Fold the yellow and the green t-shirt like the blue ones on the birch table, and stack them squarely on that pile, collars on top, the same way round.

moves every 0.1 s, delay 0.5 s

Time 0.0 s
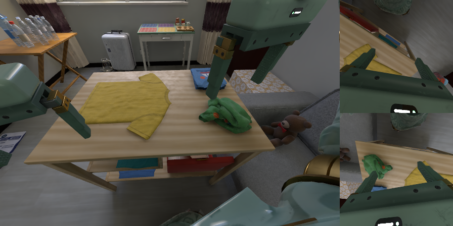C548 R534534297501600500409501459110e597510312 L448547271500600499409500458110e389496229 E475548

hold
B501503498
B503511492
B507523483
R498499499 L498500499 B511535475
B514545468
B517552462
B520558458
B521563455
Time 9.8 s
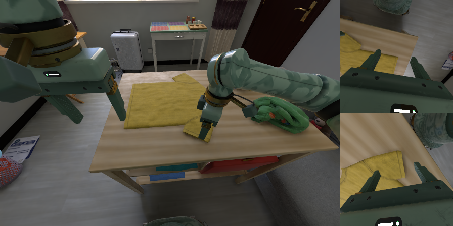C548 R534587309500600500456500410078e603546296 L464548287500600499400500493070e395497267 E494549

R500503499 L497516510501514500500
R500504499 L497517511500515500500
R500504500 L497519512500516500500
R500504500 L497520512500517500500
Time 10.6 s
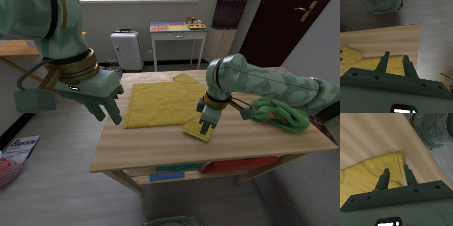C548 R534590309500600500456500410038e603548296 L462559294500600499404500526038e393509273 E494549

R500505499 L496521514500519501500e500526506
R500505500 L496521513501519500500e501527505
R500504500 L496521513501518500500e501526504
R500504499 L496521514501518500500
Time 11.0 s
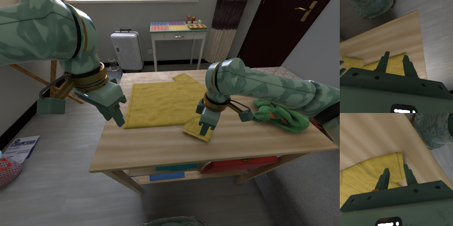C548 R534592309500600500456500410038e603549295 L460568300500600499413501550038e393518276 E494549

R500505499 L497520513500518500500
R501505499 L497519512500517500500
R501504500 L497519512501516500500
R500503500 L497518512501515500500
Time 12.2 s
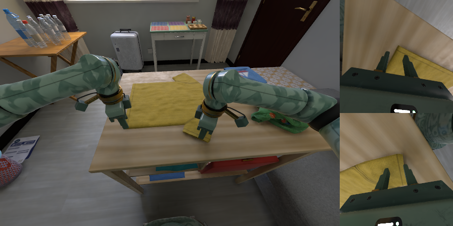C548 R534598308500600500457500410038e604554294 L456593316500600499470501595038e395546280 E494549

L499503502500503500500
L500500500
L500499499
hold
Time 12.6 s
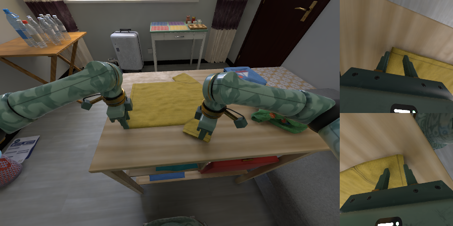C548 R534599308500600500456500410038e604555294 L455598319500600500486501599038e396552280 E494549

hold
hold
hold
L500498499
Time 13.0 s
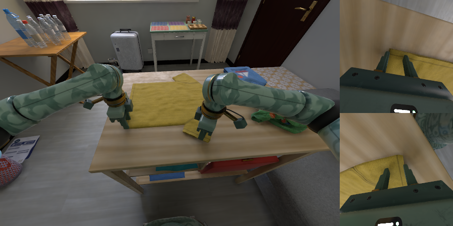C548 R534599308500600500457500410038e604555294 L455600320500600500490500600038e396552280 E494549

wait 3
R500500499 L501501500
R500502499 L501502500
R500504500 L501504499
R500505500 L500505499
R500505500 L500506500
R500506499e500508497 L500506500e502508499
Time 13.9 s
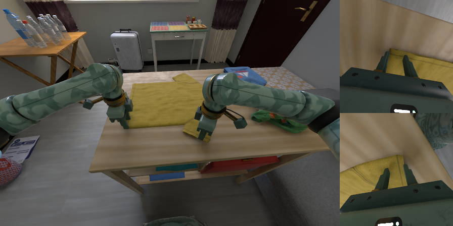C548 R534599308500600500456500410038e604555294 L455599320500600500490500599038e396552280 E494549

R500506500 L501506500
R500508500 L501508500
R500509500 L501510500
R500510500 L501511500
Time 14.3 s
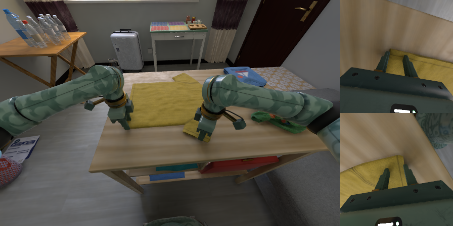C548 R534601309500600500457500410038e604556294 L455601320500600500490500599038e396554280 E494549

hold
hold
L501511500499500500500
R500509500 L501510500
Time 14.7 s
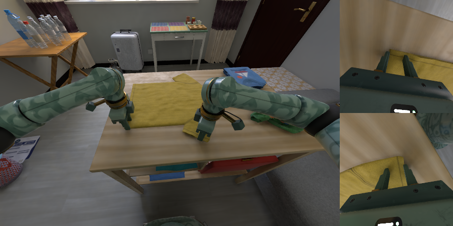C548 R534602309500600501457500410038e603558294 L455602321500600501490499599037e397555280 E494549

R500507500 L501507500
R500505499 L501505499
R500503499 L501503499
R500502499 L501502499
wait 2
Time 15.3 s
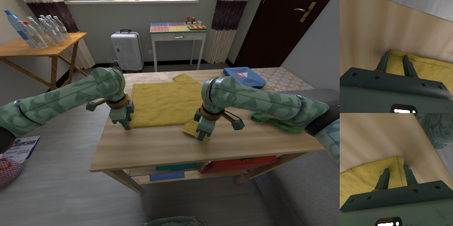C548 R534602309500600500457500410038e603558294 L455602321500600501490499599037e397555281 E494549

R501502499500500500497 L500502499499500500497
hold
R500502499499500500497 L501502499499500500497
R500502500499500500497 L501502499500500500497
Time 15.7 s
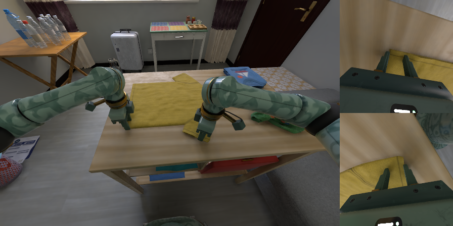C548 R534602309500600500457500410038e603557294 L456602321500600501490499599038e397555280 E494549

R500502500500500500500
R500502500500500500497 L500502499499500500497
hold
R500502499500500500497 L500502499499501500497
hold
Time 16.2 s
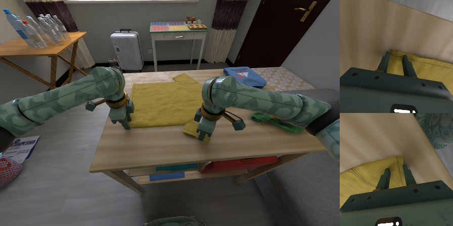C548 R534602309500600500457500410033e604557294 L456602321500600500489500599032e397555280 E494549

R500502499500500500497 L500502499500500500497
hold
R501502500500500500497 L500502499499500500497
hold
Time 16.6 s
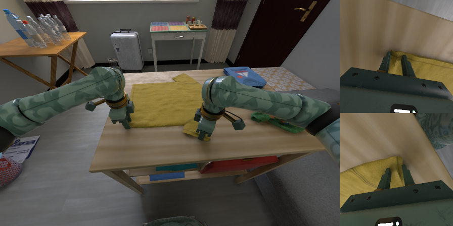C548 R534602309500600500457500410028e603557294 L456602321500600500489500599027e397554280 E494549

R500502500500500500497 L500502499499500500497
hold
R500502500500500500497 L500502499500500500497
hold
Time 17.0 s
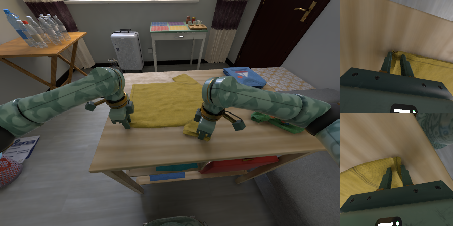C548 R534602309500600500457500410022e603557294 L456602321500600501490499599021e397555280 E494549

R500502499500500500497 L500502499500500500497
hold
R500502500500500500497 L500502499499500500497
hold
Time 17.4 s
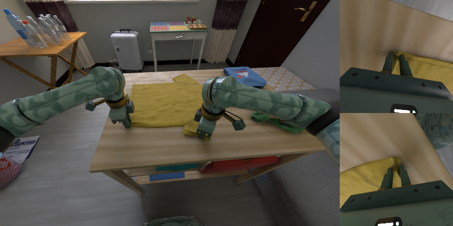C548 R534602309500600500457500410017e604557294 L456602321500600500490500599016e397554280 E494549

R500502500500500500497 L501502499499500500497
hold
R500502500500500500497 L500502499500501500497
hold
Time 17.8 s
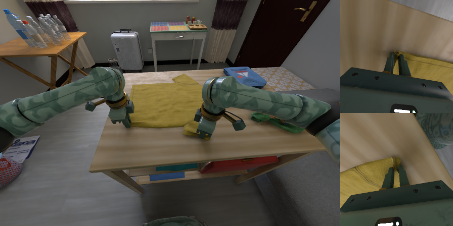C548 R534602309500600500457500410013e604557293 L456602321500600500489499599011e397555280 E494549

R500502500500500500497
hold
hold
L500502499499500500507
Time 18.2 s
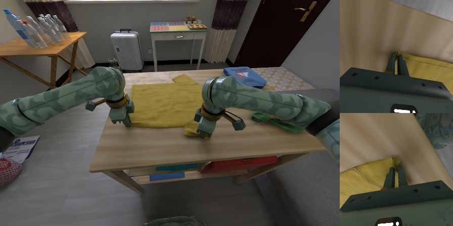C548 R534602309500600500457500410006e604557294 L456602321500600500490500599005e397554280 E494549

hold
R501502500500500500507
hold
hold
R500502499
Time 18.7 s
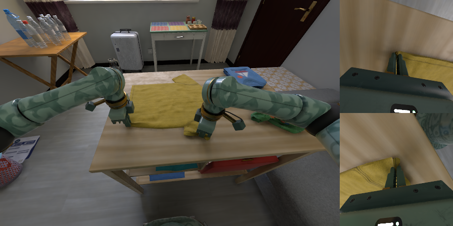C548 R534602309500600500457500410004e604557294 L456602321500600500490500600005e397555280 E494549

hold
hold
hold
hold
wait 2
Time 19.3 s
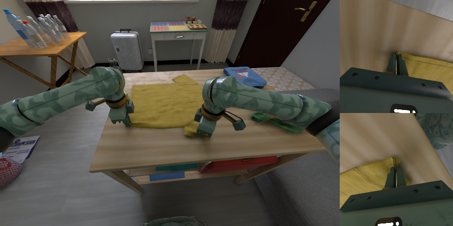C548 R534602309499600500457500410005e604557293 L456602321500600500490500600005e397554280 E494549

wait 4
R501499498499500500504 L500500497500500500504
R501497495 L501497495
R501494492 L501494492
R501492490 L501493490
R501493489 L500494488
R501496487 L501496487
R502498485 L502498485
R502499483 L502499483
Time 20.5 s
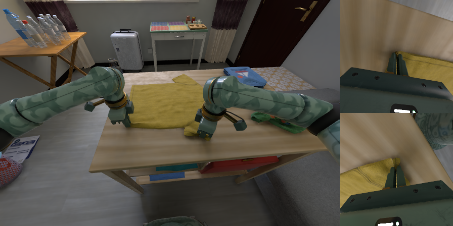C548 R534601307499600500457499410005e604556293 L456600319500600500490500600005e396553279 E494549

R502499482 L501499482
R501499482500500499500e501501499 L501499482
R502499482 L502499482
R502499483 L502500483
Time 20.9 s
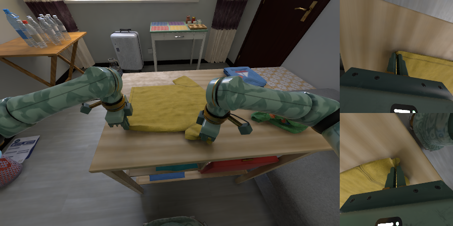C548 R535599303499600500457499410005e605554293 L456599314500600500490500600005e395552278 E494549

R502499484 L502500484
R502500485 L502500485
R501500488 L501499488
R501500491 L501499491
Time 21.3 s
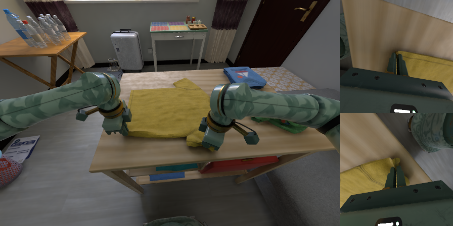C548 R536599294500600500457500410005e607554292 L457599306500600500490500599005e392551277 E494549

hold
R500500498 L500500498
hold
hold
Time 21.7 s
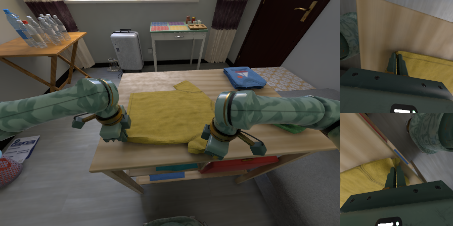C548 R536598289500600500457500410005e607553292 L458599301500600500490500599005e391551276 E494549

hold
R500496501500499500500 L500498500
R500492503500497500500 L500497500499500500500
R500489504500496500500 L500496501
R500488506500495500500 L500495502
R500486507500494500500 L500495502499500500500
